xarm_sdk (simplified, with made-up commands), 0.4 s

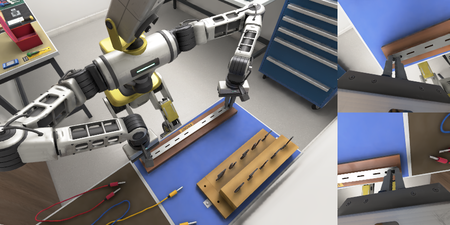R 311 -155 777, 0 -1 -100, 8 -100 1, 9. L 309 266 777, 1 0 -100, -57 -82 -1, 9. Base. Camera 631 -213 1439, -53 29 -79, 56 83 -7
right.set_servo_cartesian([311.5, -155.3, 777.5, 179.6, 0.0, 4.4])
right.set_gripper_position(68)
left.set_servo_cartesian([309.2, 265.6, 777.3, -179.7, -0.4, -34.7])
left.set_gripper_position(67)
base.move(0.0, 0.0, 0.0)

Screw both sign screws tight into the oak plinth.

right.set_servo_cartesian([313.4, -154.5, 772.5, 179.6, 0.0, -49.2])
right.set_gripper_position(0)
left.set_servo_cartesian([309.1, 265.7, 773.4, -179.8, -0.2, -34.3])
left.set_gripper_position(0)
base.move(0.0, 0.1, 0.0)
